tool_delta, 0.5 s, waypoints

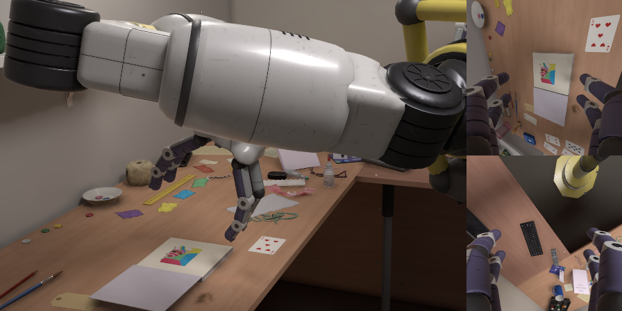R 685 252 1681, 0 100 0, -87 0 -50, 202, tips 29 -117 235, 29 116 235, -29 116 235, -29 -116 235. L -94 486 1283, -43 88 18, 80 47 -37, 170, tips 30 98 235, 29 -98 235, -29 -100 235, -29 100 235. Camera 634, -1 29 96, 100 5 0

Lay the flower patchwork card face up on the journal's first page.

R500500500t500500500i500500500m500500500r500500500 L499484463498497500531t500521499i500481500m500482499r500517499
